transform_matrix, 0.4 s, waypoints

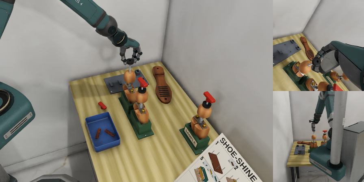R 558 -242 1065, 0 0 -100, 89 -46 0, 28, tips 15 25 124, 21 68 125, 4 68 125. Base. Camera -188 -633 1687, 65 31 -69, 46 -89 4
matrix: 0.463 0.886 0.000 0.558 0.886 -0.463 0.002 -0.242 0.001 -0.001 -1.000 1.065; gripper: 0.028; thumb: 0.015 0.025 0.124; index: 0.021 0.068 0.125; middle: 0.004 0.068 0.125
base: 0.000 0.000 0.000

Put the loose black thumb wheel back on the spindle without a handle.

matrix: 0.462 0.887 0.001 0.559 0.887 -0.462 0.001 -0.243 0.001 0.000 -1.000 1.060; gripper: 0.013; thumb: 0.016 0.037 0.121; index: 0.021 0.059 0.123; middle: 0.005 0.064 0.124
